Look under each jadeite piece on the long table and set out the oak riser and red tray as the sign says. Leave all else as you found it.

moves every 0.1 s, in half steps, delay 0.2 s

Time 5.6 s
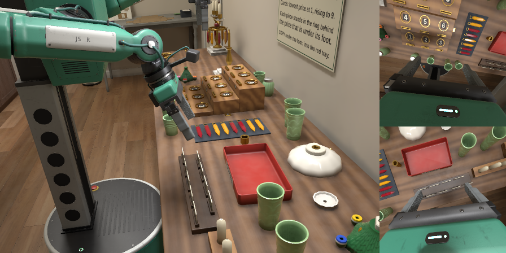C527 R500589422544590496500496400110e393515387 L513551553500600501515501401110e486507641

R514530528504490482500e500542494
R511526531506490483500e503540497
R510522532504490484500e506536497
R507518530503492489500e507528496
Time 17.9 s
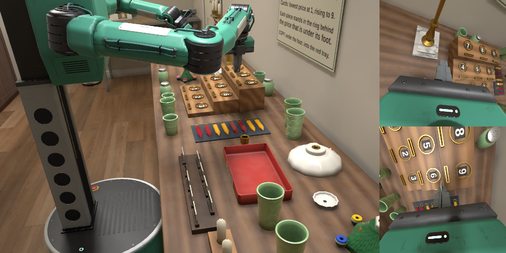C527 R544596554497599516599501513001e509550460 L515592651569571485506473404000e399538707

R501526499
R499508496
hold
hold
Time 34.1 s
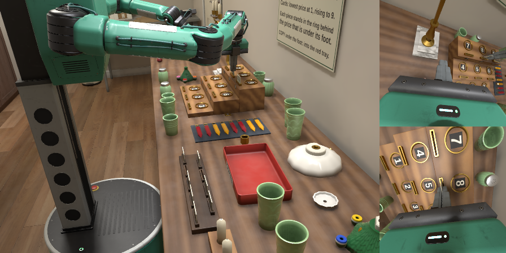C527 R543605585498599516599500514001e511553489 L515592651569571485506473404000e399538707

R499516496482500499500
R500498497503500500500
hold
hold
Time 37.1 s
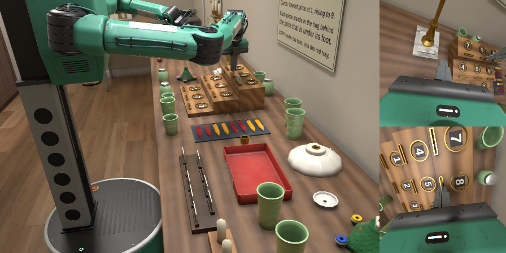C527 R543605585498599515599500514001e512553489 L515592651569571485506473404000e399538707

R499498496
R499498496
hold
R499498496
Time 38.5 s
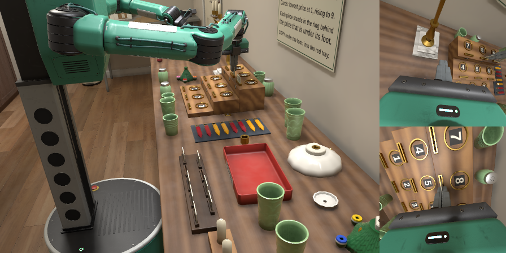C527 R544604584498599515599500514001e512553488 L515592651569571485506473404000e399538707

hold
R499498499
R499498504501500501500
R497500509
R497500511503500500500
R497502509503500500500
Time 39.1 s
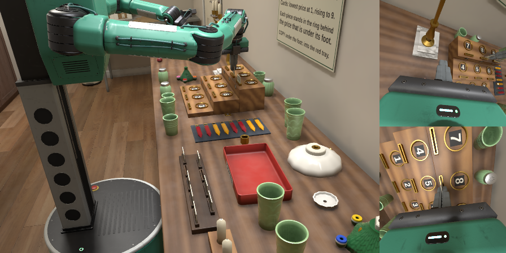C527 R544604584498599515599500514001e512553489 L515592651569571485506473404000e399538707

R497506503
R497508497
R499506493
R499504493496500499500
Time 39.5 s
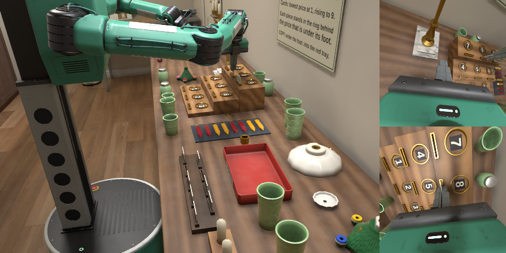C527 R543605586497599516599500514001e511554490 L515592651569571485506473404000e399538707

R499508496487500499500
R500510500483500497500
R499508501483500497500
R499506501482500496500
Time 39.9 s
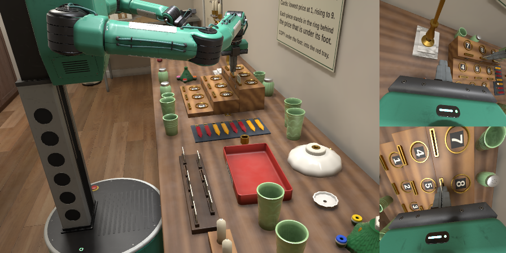C527 R543606586498599512599500514001e511554491 L515592651569571485506473404000e399538707

R500504500486500497500
R500500500493500499500
hold
hold
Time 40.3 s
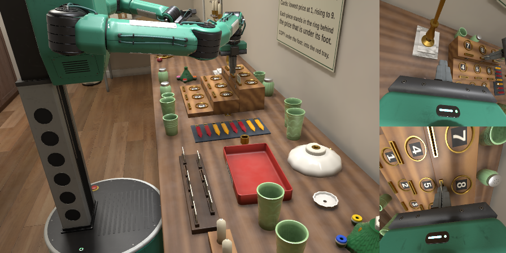C527 R543608586500600500599500514001e511552499 L515592651569571485506473404000e400538707

R500498497500500500517
hold
hold
R497498497501500499500
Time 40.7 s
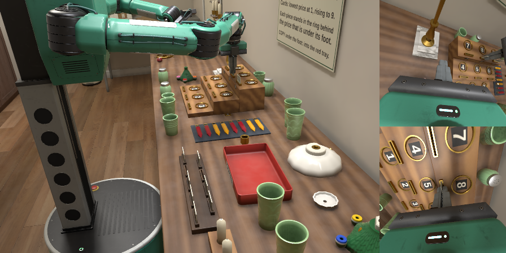C527 R543608586499600499599501514013e511551499 L515592651569571485506473404000e400538707

hold
hold
hold
R497470500
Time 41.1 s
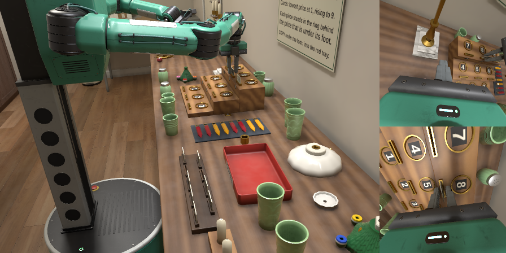C527 R543608586500600499599500514018e511551499 L515592651569571485506473404000e400538707

R496442493e506468500
R488440463e510466465
R481460428
R474482401
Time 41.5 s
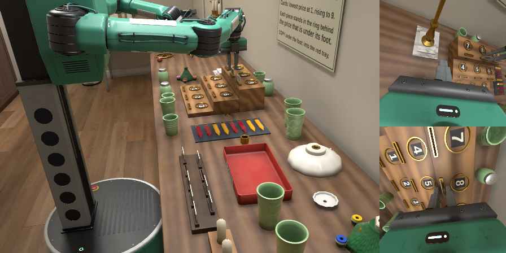C527 R543603586500600499599500514018e511548498 L516592651569571485506473404000e400538707

R471496390
R470504386
R468506384e487506391
R467508386e480504390
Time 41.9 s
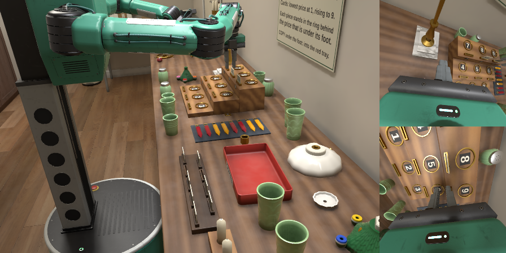C527 R539598568500600500599500514018e513547479 L516592651569571485506473404000e400538707

R467508386e472506391
R470508386e467504394
R471506384
R468506384
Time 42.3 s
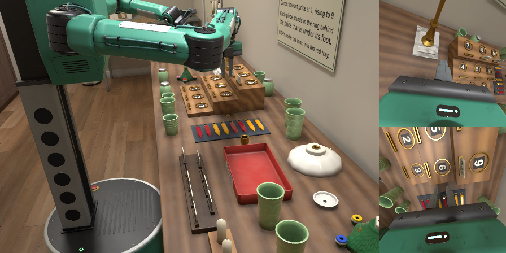C527 R532600545500600500599500514018e508548455 L515592651569571485506473404000e399538707

R468506387
R468506387
R470506386
R470506386500500500500
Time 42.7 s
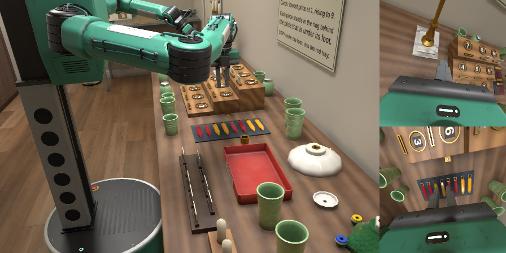C527 R526601522500600500599500514018e499549433 L515592651569571485506473404000e399538707

R468506387e422484411
R468506387
R468506387
R468506387
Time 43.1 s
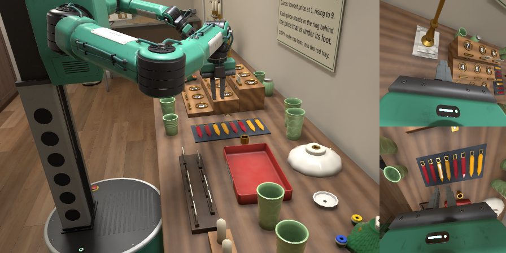C527 R520602498500600500599500514018e483547412 L515592651569571485506473404000e399538707

R471506387
R470506388
R468506387
R470506388
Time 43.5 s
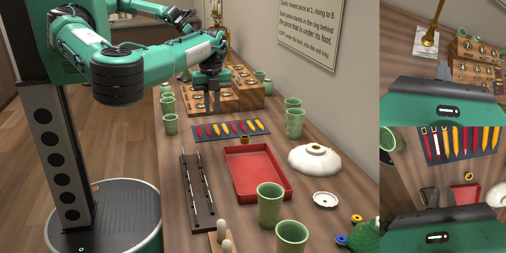C527 R514604474500600500599500514018e463544397 L515592651569571485506473404000e399538707

R470504388
R470504388
R470506388
R470506388
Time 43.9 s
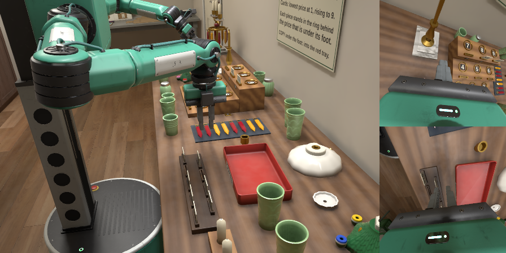C527 R508605451500600500599500514018e441539387 L515592651569571485506473404000e400538707

R468506387
R468508390499500499500e421478492
R468514393e432484498
R475530414e456492499
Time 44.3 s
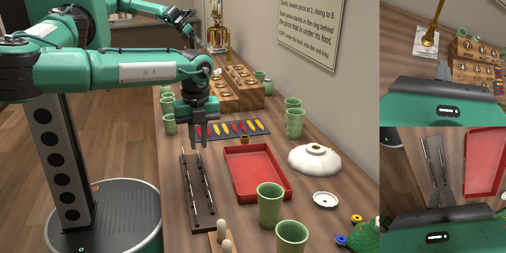C527 R502607428499600500599501514018e422533383 L515592651569571485506473404000e400538707

R483550438
R491560466
R494558486
R497534497
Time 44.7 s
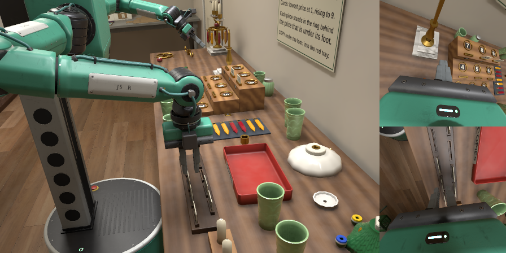C527 R497613409500600500599500514018e412531383 L515592651569571485506473404000e400538707

hold
hold
hold
hold
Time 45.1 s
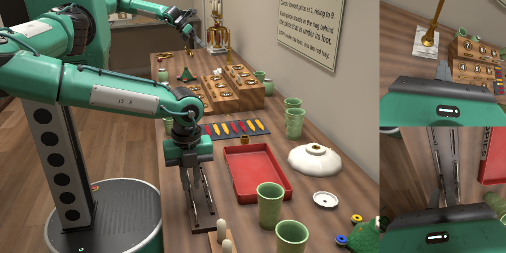C527 R497621407500600500599500514018e414531383 L516592651569571485506473404000e400538707

hold
R500498503
hold
R500498503
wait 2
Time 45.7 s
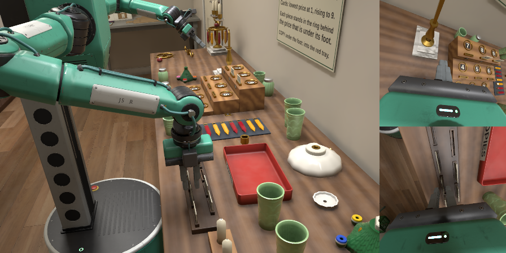C527 R497621408500600500599500514018e414531383 L515592651569571485506473404000e400538707

hold
R499514501500502500500
R500530500
R500538500
R500534500
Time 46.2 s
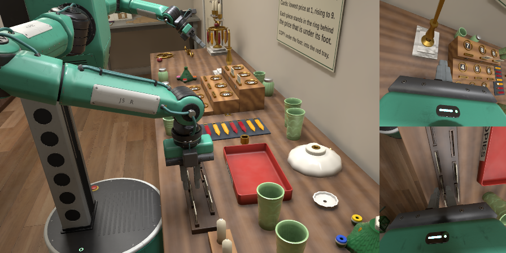C527 R497622408500600500599500513018e415531383 L515592651569571485506473404000e400538707

R499520501
hold
hold
R497498500500500500482
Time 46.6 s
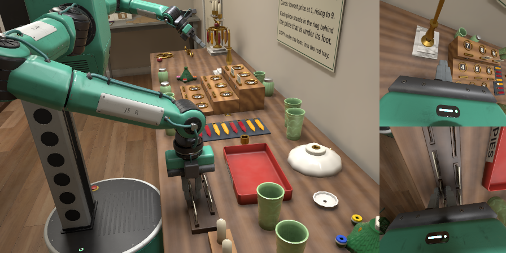C527 R497629408499600500599501513018e418532383 L516592651569571485506473404000e400538707

hold
hold
hold
hold
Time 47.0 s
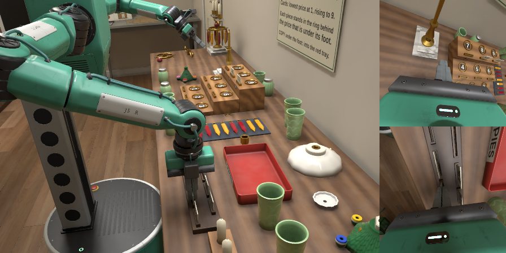C527 R497629408499600500599501513001e418532383 L515592651569571485506473404000e400538707

hold
R500488500
R500474500
R499456501
R497442503
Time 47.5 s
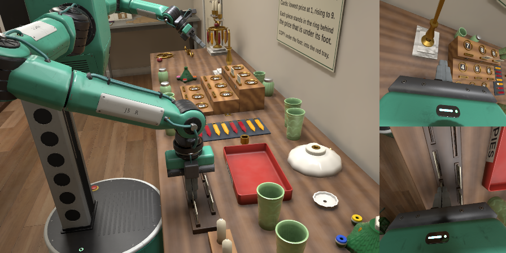C527 R497628408499600500599501513001e417532383 L516592651569571485506473404000e400538707

R499430510
R502428521
R507430541
R510440561503500500500
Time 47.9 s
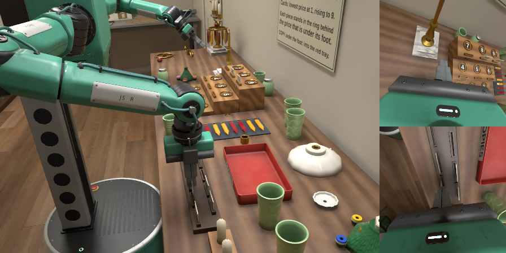C527 R497618408500600500599500513001e414530383 L515592651569571485506473404000e400538707

R516458583
R519474600503500500500
R522486609
R522490612504500501500
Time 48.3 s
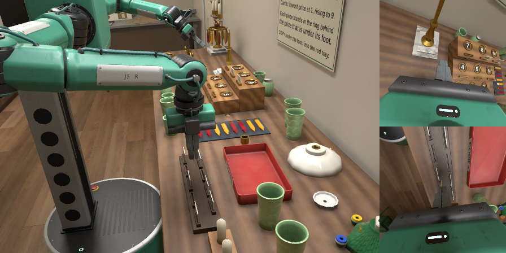C527 R500606420500600501599500513001e416531383 L515592651569571485506473404000e400538707

R522492612
R522492609503500500500
R522492612503500500500
R522492612504500501500e599522531
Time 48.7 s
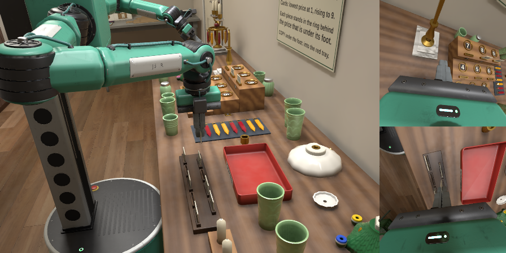C527 R505603446499600503599500513001e437538386 L516592651569571485506473404000e400538707

R522492612
R520490610503500500500
R522490612504500499500
R522492609
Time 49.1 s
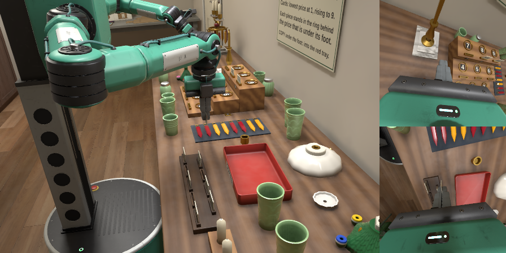C527 R510602466499600504599501513001e452541391 L515592651569571485506473404000e400538707

R522492609503500500500e595514563
R522492609504500501500e592510572
R520490610e587510574
R520490610503498500500e583512582
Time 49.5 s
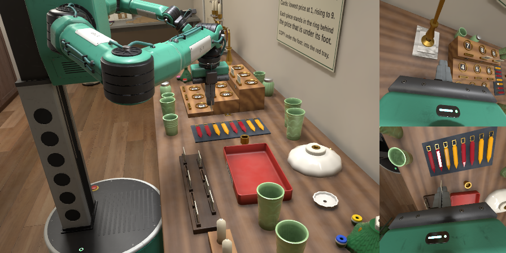C527 R514600490499600506599500513001e473545403 L515592651569571485506473404000e400538707

R520492610504498499500e577510587
R522492609
R522490609504500499500
R522490609
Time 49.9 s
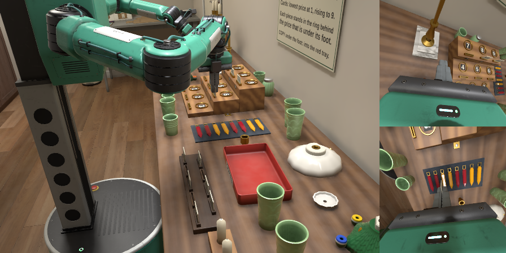C527 R519599513498600508599501513001e490547420 L515592651569571485506473404000e400538707

R522492609503500500500
R522492609504500501500
R520492607e540498599
R520490607504500499500e535496602
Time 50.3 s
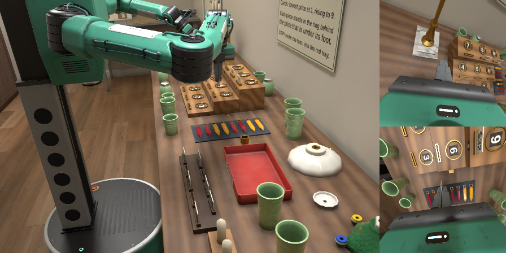C527 R524597536498600510599500513001e503549441 L515592651569571485506473404000e400538707

R520490607e529496604
R522490606504500499500e522498603
R522492606e516494603
R523490607504500499500
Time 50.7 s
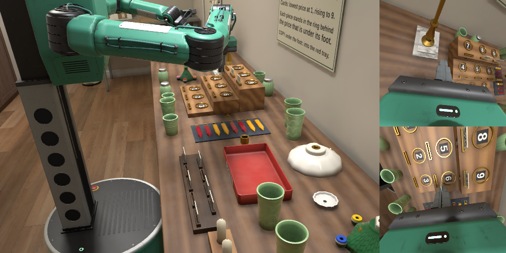C527 R529596559498599511599501513001e510548462 L515592651569571485506473404000e399538707

R522490609504500499500
R522492609
R522498606503500500500
R520504605506500500500
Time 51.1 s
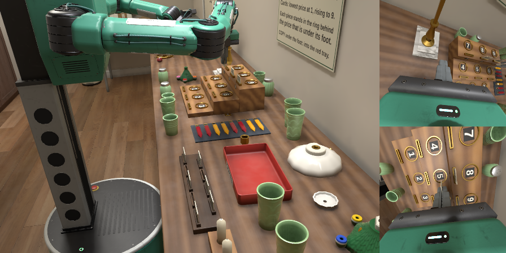C527 R534594583498599513599500513001e513547485 L515592651569571485506473404000e399538707

R520516596e479498609
R519526583
R512536551
R503542520
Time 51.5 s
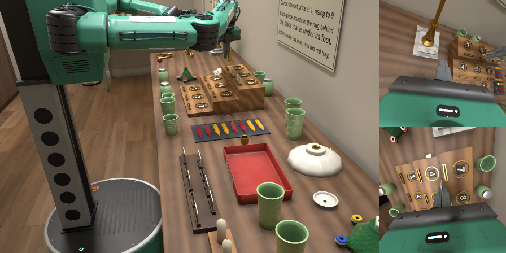C527 R538596605497599515599501514001e510546508 L515592651569571485506473404000e400538707

R501530499
hold
R500498497
hold
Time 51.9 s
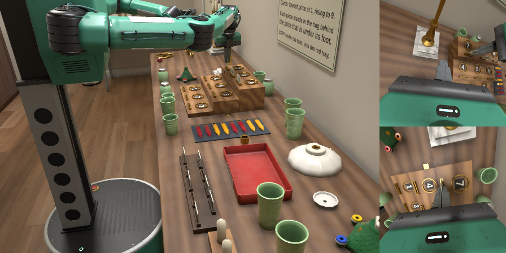C527 R540603612498599516599500514001e507549516 L515592651569571485506473404000e400538707

hold
R499502499
R500504497
R499508496
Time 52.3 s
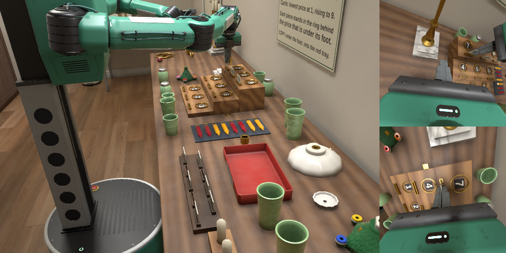C527 R540603612498599516599500514001e507550516 L515592651569571485506473404000e400538707

R499508496
R497508494
R499506493
R499510493493500499500
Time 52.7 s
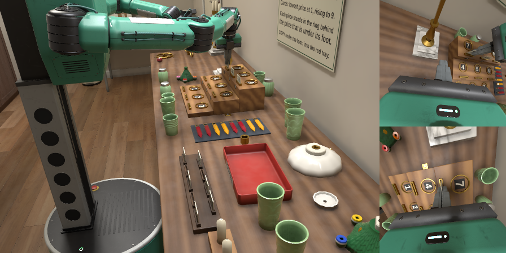C527 R540605612498599516599500514001e506550516 L515592651569571485506473404000e400538707

R500514494484500499500
R499498499501500501500
hold
hold
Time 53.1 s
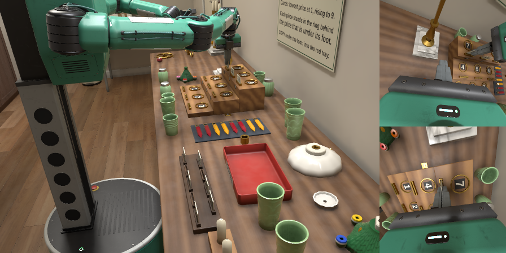C527 R540605612499599512599499514001e506549519 L515592651569571485506473404000e400538707

R497498497501500499500
hold
hold
R497496497
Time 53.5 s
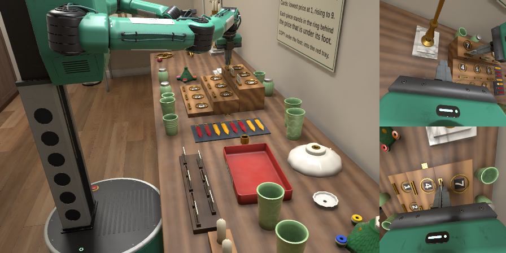C527 R540605612498599516599499514001e506550516 L516592651569571485506473404000e400538707

hold
R499494499
hold
hold
hold
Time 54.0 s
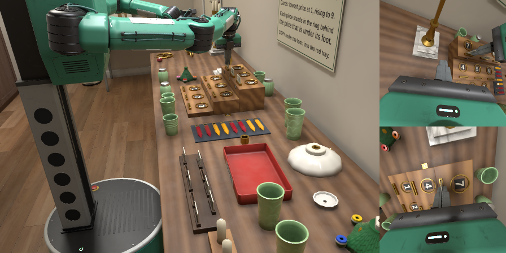C527 R540605612499599516599499514001e506550516 L515592651569571485506473404000e400538707

hold
R499498496
R497498494
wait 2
R497498497
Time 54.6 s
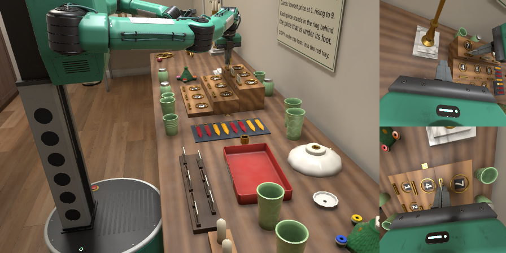C527 R540605612499599516599499514001e507550516 L515592651569571485506473404000e400538707

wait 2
R499498496
hold
R499498496
R499498496
hold
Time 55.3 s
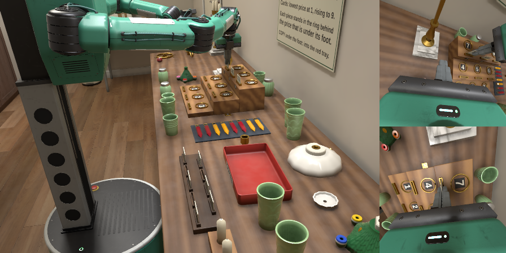C527 R540605611499599516599499514001e507550516 L515592651569571485506473404000e400538707

R499496496
R499496496
R499498496
R499498496
